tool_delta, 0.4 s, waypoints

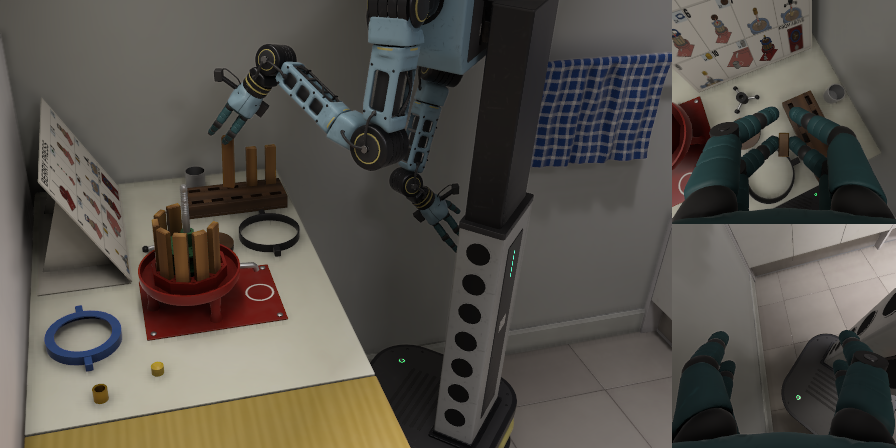R 358 1157 1884, 68 72 16, 10 13 -99, 112, tips 19 -66 131, 19 66 131, -19 66 131, -19 -66 131. L -233 800 1692, -57 82 8, 14 0 99, 9, tips 19 13 131, 19 -13 131, -19 -11 131, -19 11 130. Base. Camera 1857, 2 52 85, 100 -3 0

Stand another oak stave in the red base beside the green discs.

R500500500500500500500r500500500 L492374461468501548499i500500500m500517492r500484492 B500500500
